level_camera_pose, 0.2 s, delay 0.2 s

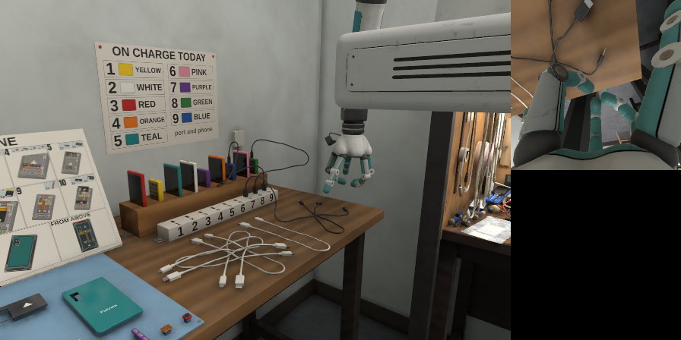R 265 269 933, 0 100 0, 89 0 -45, 16, tips 0 -18 130, 112 -37 130, 9 12 131, -9 12 131, -112 -37 129. Base. Camera 354, 0 23 97, 100 1 0
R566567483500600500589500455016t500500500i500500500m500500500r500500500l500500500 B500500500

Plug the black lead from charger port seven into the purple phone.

R566569483500600500589500455020t500500502i501500499m502503502r498503502l499500500
